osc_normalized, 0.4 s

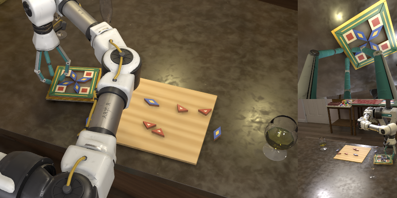R 583 209 858, 0 0 -100, -65 -76 0, 30, tips 0 -21 199, 19 11 200, -18 10 199. Base. Camera -238 -502 1820, 64 28 -72, 40 -92 0

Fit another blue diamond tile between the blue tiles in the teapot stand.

[0.012, -0.082, 0.056, 0.000, 0.000, 0.000, 0.65, 0.000, -0.006, 0.006, 0.000, 0.000, 0.000, 0.000, 0.000, 0.000, 0.000, 0.000, 0.000]
